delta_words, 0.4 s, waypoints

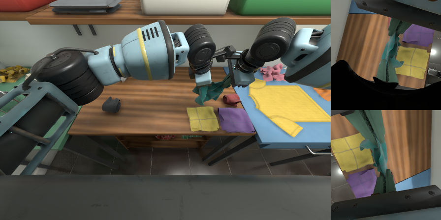R 251 314 363, -3 94 35, 0 -35 94, 3. L 166 313 365, 40 86 32, 1 35 -94, 3. Base. Head 0 54. Camera 1270, 0 81 58, 100 0 0

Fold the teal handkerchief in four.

R near 2 tipaway 0 close 3 L near 2 tipaway 0 close 3 E500500
